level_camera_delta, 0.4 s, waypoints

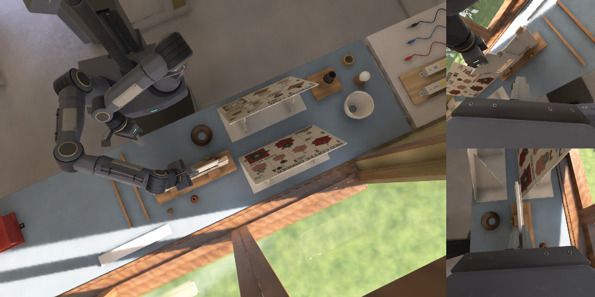R -123 1259 81, 50 83 23, 41 0 -91, 6. L -325 1170 184, 35 86 -37, -84 47 27, 0. Base. Camera 1520, 0 99 14, 100 0 0

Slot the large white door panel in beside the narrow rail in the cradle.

R500551500500500500494 B500500500
